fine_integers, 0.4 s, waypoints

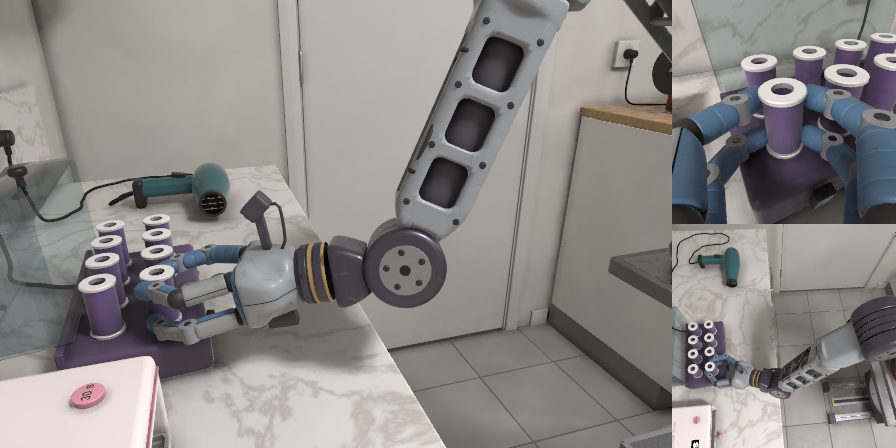R 1070 -35 895, 93 -33 -18, -33 -94 0, 23, tips 18 -20 146, 18 19 145, -18 20 146, -18 -20 146. Camera 1005 436 1146, -23 -90 -37, -97 26 -2
107035,-3450,89534,22261,-3828,18632,2306,1844,-1978,14561,1842,1928,14547,-1842,2003,14571,-1842,-2031,14581

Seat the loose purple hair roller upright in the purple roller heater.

107038,-3449,89437,22270,-3830,18623,3217,1846,-2376,14585,1842,2459,14593,-1842,2413,14606,-1842,-2436,14616
